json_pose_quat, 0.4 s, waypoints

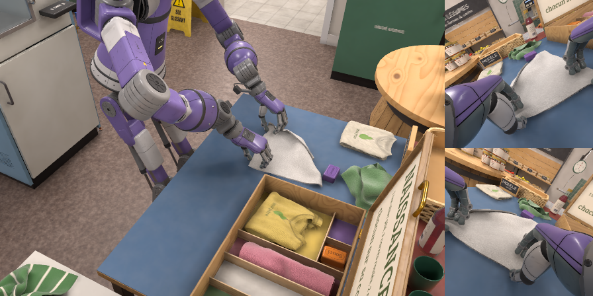R 463 -112 817, 7 17 -98, 99 12 9, 32, tips 15 24 124, 21 71 125, 4 71 125, -13 71 122. L 448 49 817, 10 -15 -98, -99 -4 -10, 19, tips 16 -32 123, 21 -65 124, 4 -67 124, -12 -66 121. Base. Camera 786 -1007 1699, -33 67 -66, 89 45 0
{"right": {"position": [0.463, -0.112, 0.817], "rotation": [0.027, -0.657, -0.748, -0.087], "gripper": 0.032, "thumb": [0.015, 0.024, 0.124], "index": [0.021, 0.071, 0.125], "middle": [0.004, 0.071, 0.125], "ring": [-0.013, 0.071, 0.122]}, "left": {"position": [0.448, 0.049, 0.817], "rotation": [0.020, 0.714, -0.694, 0.090], "gripper": 0.019, "thumb": [0.016, -0.032, 0.123], "index": [0.021, -0.065, 0.124], "middle": [0.004, -0.067, 0.124], "ring": [-0.012, -0.066, 0.121]}, "base": [0.000, 0.000, 0.000]}

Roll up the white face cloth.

{"right": {"position": [0.463, -0.113, 0.814], "rotation": [0.028, -0.658, -0.748, -0.086], "gripper": 0.000, "thumb": [0.017, 0.049, 0.117], "index": [0.020, 0.055, 0.121], "middle": [0.004, 0.063, 0.123], "ring": [-0.013, 0.063, 0.122]}, "left": {"position": [0.448, 0.050, 0.815], "rotation": [0.022, 0.715, -0.693, 0.088], "gripper": 0.018, "index": [0.021, -0.063, 0.125], "middle": [0.004, -0.065, 0.125], "ring": [-0.012, -0.062, 0.122]}}
